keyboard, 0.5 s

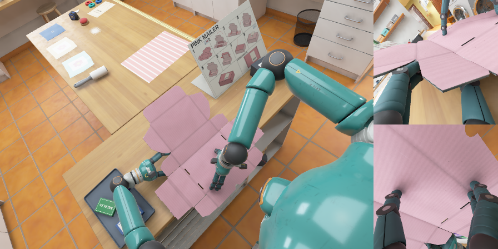R -31 833 328, -31 94 17, -13 13 -98, 126, tips 0 -78 144, 12 75 146, -12 74 147. L -202 809 378, 83 23 50, 21 71 -67, 13, tips 0 16 146, 12 -15 147, -12 -14 146. Base. Camera 1697, -15 82 55, 98 18 0

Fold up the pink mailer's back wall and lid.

R> f3 w3 k11 q1 j3 x6 thumb 0 2 1 L> d1 f9 s2 i7 e7 j16 x1
